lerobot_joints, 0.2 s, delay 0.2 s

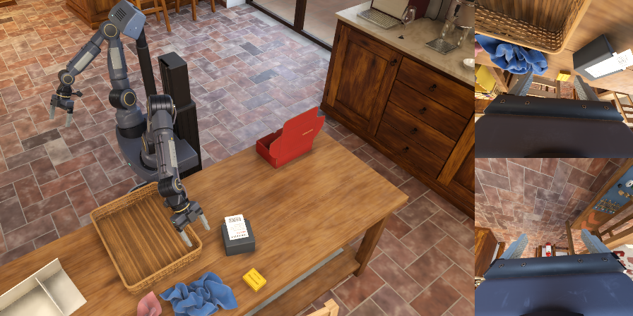R joints -22 -10 -28 129 -12 31 -28, 385 -250 914, 49 21 -85, -40 92 0, 110. L joints 79 8 10 92 -41 39 59, 146 730 910, -14 52 -84, -97 -26 0, 85. Torso joints 397. Base. Camera 466 1469 2112, -40 -59 -71, -83 56 0
{"right_j1.pos": -21.8, "right_j2.pos": -10.1, "right_j3.pos": -28.3, "right_j4.pos": 128.7, "right_j5.pos": -12.1, "right_j6.pos": 31.0, "right_j7.pos": -27.6, "right_grip.pos": 100, "left_j1.pos": 79.4, "left_j2.pos": 8.1, "left_j3.pos": 9.7, "left_j4.pos": 91.9, "left_j5.pos": -41.1, "left_j6.pos": 39.1, "left_j7.pos": 59.0, "left_grip.pos": 77, "t1.pos": 397.5, "forward.pos": 0.0, "left.pos": 0.0, "turn_left.pos": 0.0}

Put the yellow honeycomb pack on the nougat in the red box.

{"right_j1.pos": -21.8, "right_j2.pos": -10.1, "right_j3.pos": -28.2, "right_j4.pos": 128.6, "right_j5.pos": -12.3, "right_j6.pos": 31.1, "right_j7.pos": -27.4, "right_grip.pos": 100, "left_j1.pos": 91.3, "left_j2.pos": 22.0, "left_j3.pos": 13.6, "left_j4.pos": 75.4, "left_j5.pos": -35.0, "left_j6.pos": 36.6, "left_j7.pos": 45.0, "left_grip.pos": 77, "t1.pos": 397.0, "forward.pos": 0.2, "left.pos": 0.0, "turn_left.pos": 0.0}
